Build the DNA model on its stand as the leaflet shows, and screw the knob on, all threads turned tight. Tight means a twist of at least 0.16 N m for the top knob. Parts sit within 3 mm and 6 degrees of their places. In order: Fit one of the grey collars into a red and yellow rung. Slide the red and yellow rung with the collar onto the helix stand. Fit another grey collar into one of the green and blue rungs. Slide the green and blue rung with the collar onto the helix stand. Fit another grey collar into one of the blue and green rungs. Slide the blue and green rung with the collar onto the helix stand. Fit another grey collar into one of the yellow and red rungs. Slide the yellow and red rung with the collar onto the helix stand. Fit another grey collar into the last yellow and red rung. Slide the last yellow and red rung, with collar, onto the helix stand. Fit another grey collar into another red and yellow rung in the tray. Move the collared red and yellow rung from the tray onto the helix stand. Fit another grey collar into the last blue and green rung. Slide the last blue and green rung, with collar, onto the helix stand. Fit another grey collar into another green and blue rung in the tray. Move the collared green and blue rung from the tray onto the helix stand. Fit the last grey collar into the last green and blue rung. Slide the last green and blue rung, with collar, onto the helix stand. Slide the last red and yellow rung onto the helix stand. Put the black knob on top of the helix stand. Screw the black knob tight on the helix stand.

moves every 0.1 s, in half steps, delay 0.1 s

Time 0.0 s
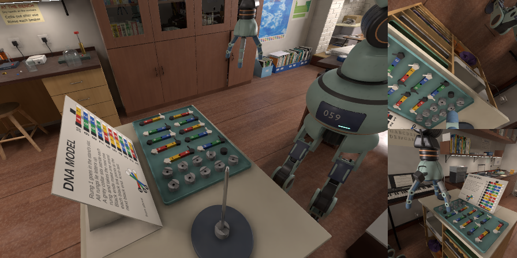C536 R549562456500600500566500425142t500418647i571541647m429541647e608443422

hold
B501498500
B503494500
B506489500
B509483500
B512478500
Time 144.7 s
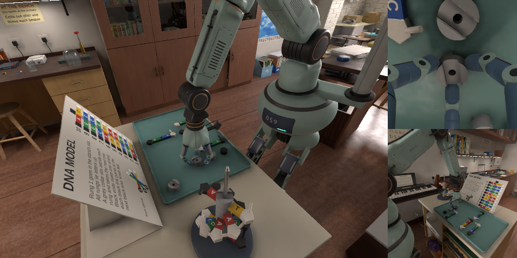C536 R497624371500600500501500400034t500475646i522513647m478513646e539488395

Rt500501500i497498499m502499500
Rt500504498i493496496m506497497
R500500500i493496497
R500494500i494496497
R500484502t500503499i496497499m504498499
R498474510500510500500m503498499
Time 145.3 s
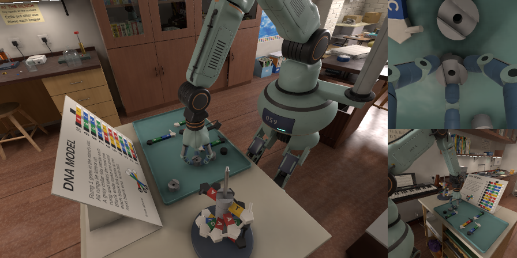C536 R497624371500600500501500400031t500476646i520511647m479512646e539487395

R497470520500524500500
R494474537500542500500
R490480555500562500500
R488490569500580500500
R484496578502592500500i495497498
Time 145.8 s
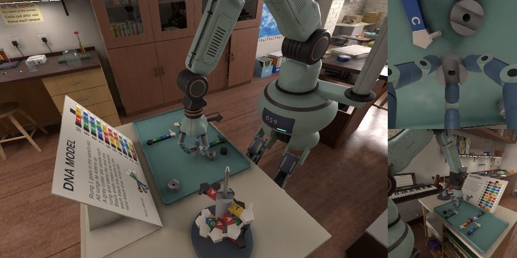C536 R496617379500600500470499405031t500476646i520512647m479512646e541482401

R486500583502594498500m505497498
R486500583500594500500t500504498i494496497
R485500585500596500500
R486500583500596500500
R486502583500596500500
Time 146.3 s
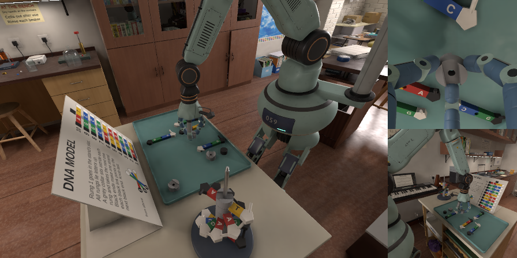C536 R492616399500600500410500456031t500476646i520511647m479511646e538480411

R483502584500598500500
R484500582502596500500
R486500583502596498500
R486504579500590500500
R487506573500582500500
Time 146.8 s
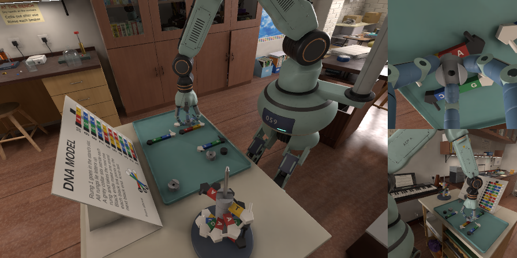C536 R488617422500600500411500545031t500476646i520511647m479511646e535480422

R490510555502564500500
R494512535502542500500
R497512518500522500500
R499508508
R500504502502500500500
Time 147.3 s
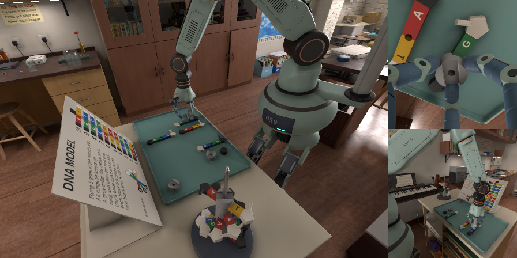C536 R485619438500600500453501588031t500476646i520511647m479511646e531482429

R500502500502500500500t500504499i496496498
hold
hold
R498504500
R498506500
